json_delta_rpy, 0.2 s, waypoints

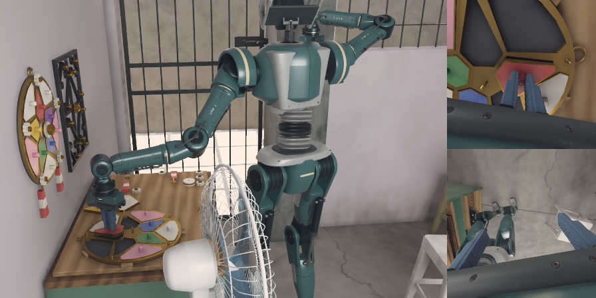R 285 -304 455, 0 0 -100, 0 -100 0, 110. L -62 732 60, 0 -3 -100, 78 62 -2, 12. Base. Camera -1289 934 753, 84 -42 -34, -45 -89 -1

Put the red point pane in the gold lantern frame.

{"right": {"position": {"x": 0.1, "y": 0.2, "z": 0.0}}, "left": {"position": {"x": -0.2, "y": -0.9, "z": -7.0}, "rotation": {"roll": -1.9, "pitch": 0.8, "yaw": -0.1}, "grip": 0.00}, "base": {"forward": -0.1, "left": 0.0, "turn_left": 0.0}}
